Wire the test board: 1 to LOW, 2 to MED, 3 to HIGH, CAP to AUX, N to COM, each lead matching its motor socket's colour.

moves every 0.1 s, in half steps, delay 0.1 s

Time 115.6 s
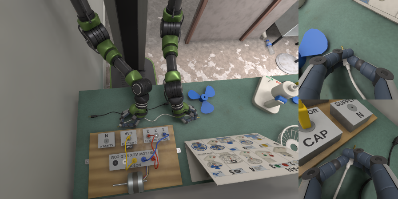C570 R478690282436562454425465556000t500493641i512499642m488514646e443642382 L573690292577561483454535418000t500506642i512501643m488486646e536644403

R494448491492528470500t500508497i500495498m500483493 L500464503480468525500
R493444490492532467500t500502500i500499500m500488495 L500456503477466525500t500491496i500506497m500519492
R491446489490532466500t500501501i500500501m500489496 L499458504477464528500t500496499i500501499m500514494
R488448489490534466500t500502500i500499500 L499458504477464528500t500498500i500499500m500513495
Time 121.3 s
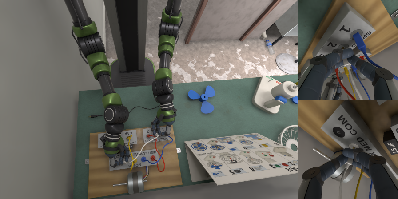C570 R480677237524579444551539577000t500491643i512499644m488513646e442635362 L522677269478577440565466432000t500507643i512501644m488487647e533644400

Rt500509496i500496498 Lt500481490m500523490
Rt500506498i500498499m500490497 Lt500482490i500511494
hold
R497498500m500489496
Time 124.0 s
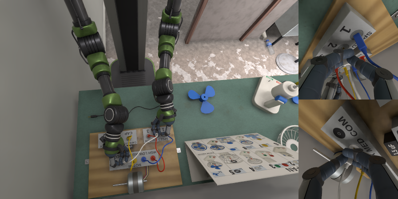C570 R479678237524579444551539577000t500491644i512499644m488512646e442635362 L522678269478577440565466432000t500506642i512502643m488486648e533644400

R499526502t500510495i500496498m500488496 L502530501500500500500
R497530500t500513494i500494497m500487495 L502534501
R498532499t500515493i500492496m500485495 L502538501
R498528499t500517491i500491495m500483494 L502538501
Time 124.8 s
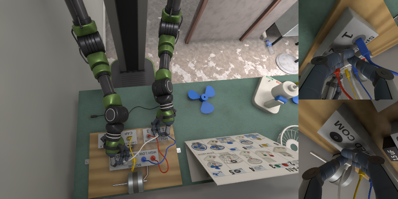C570 R480680238524578443551540576000t500491643i512496643m488511646e442635361 L522680269478576439565465432000t500507642i512503643m488488647e533644400

R497496500
L500502503
hold
Rt500519490m500479491
hold
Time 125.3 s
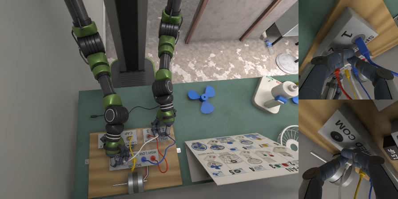C570 R480680237524579444551539577000t500492643i512496643m488512646e442635362 L522680269478577440565466432000t500507642i512502643m488487648e533644400

Rt500510495i500495497m500489496 Lt500484492i500507496m500520491
Rt500500499i500499500m500499500 Lt500495498i500496500m500510495
Rt500498500i500501500m500501500 Lt500508502i500484503m500499498
Rt500498500i500503500m500502500 Lt500512503i500481503m500495499
Rt500497500i500504500m500503500 Lt500514503i500484503m500495499
Rt500494501i500512502m500506500 Lt500512503i500490502m500495500
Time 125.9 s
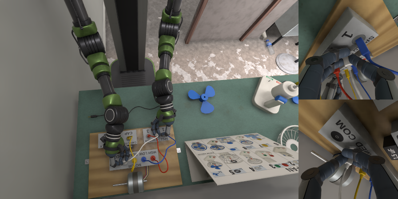C570 R479679237524579444551539577000t500490643i512498643m488515647e442635362 L522680269478577440565466432005t500511643i512492645m488485646e533644400

Ri500516503m500506500 Lt500510502i500490503m500498500
Rt500495502i500515503m500506500 Li500490503
Rt500496502i500510502m500501500 Lt500505501i500489503
Rt500497501i500506501m500498500 Li500488503
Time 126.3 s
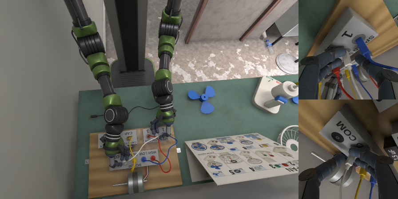C570 R479680237524579444551539577015t500484644i512512646m488521647e442635362 L522680269478577440565466432020t500522646i512488645m488481646e533644400

Ri500505501 Lt500501500i500487503
Ri500506501m500497500 Lt500499500i500487504
R500498503 L502500504i500486504
R498494506i500506501m500499500 L501496508t500498499
R495486514502498501500i500506502 L504490515501500498500i500486504
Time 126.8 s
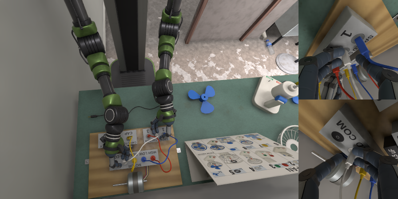C570 R479679237524579444551539577019t500481645i512516646m488518647e442635362 L522679269478577440565465432022t500522646i512484645m488481646e533644400

R490478525504498505500 L508482523504500495500t500498500i500487504
R483472534505496514500i500503501 L513476534507502490500
R477468545508492520500i500499500 L516472543512504484500t500498500
R473470552512488528500i500497499 L518470550515506476500i500503499
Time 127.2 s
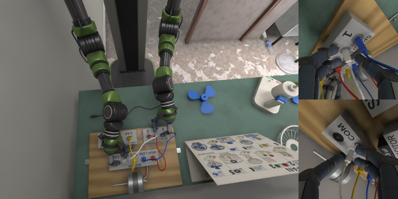C570 R477676241521581446548540578021t500481645i512521647m488518647e441637365 L523677272480579442563465431027t500520646i512472649m488481646e534644402

R466476557514486535500 L517474552519510470500i500509497
R463480557515484541500 L515480551523512465500i500510497
R463486557517482542500 L516484549525514462500
R462488556518482543500 L515488548527514463500
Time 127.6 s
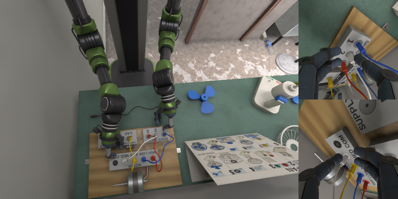C570 R472673250509588453534542584020t500481645i512518647m488518647e439639370 L526673280491587452554463424022t500519646i512480647m488481646e534644405

R462492556518480543500 L515490548527516463500
R460492555518480543500 L514492545527516463500
R460494555518480543500 L513494544527516463500
R459496554518480543500 L512496541527518463500
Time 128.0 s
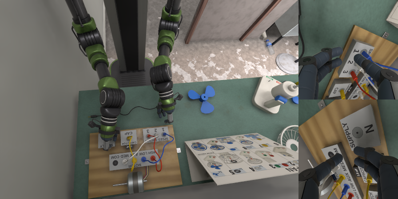C570 R465671259492592462515539591020t500481645i512518647m488518647e438640374 L529672288506594466539466415021t500519646i512482646m488481646e534644405

R458498551520478541500 L511498540527518463500
R459502550520478541500 L512500538527520463500
R459504550520476541500 L510502537526520464500
R460504548518476540500 L510504534527520465500
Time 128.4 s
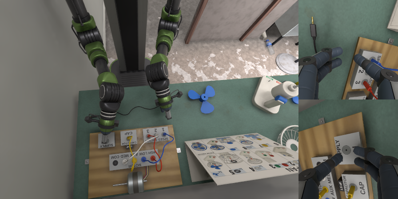C570 R458672267475592469495531595020t500481645i512518647m488518647e436642378 L531672294523595478523473407021t500519646i512482646m488481646e533644405

R460506548519476538500 L509506531527520465500
R461508544519474538500 L508508530527522465500
R461510544519474538500 L508510530527522465500
R462512542519474538500 L506510529527522465500
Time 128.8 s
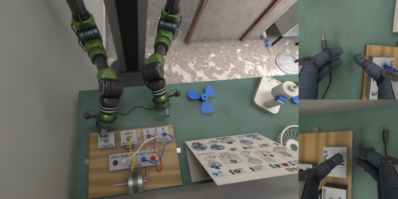C570 R451673274459587474476518595020t500481645i512518647m488518647e434643382 L533673299539591489508484402021t500519646i512482646m488481646e532644404

R465512541520474537500 L506512526528522468500
R466514540520472537500 L506514526528522468500
R467516538520472537500 L507516525528524468500
R469518537519470536500 L505516524528524468500
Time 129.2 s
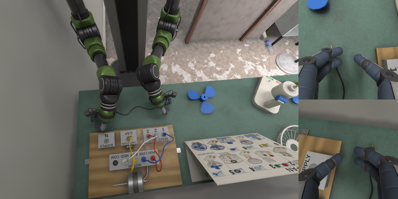C570 R445675280445580475460501592020t500481645i512518647m488518647e432644387 L534675304554584497494500400021t500519646i512482646m488481646e532644404

R471518533519470536500 L505518524528524468500
R471520533520470534500 L504520522528524468500
R472522532520468534500 L504524522529524469500
R475524531518470533500 L505524521528524471500
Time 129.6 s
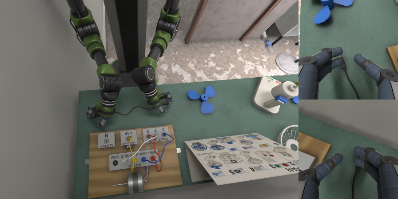C570 R440678285434571473447483583020t500481645i512518647m488518647e430644392 L536678307568573501482518403021t500519646i512482646m488481646e531644404

R476524530516472529500 L503524520526522474500
R481522526512478524500 L504522518521518478500
R485518521510482517500 L502520514515514483500
R489514515506488512500 L502514511510508490500
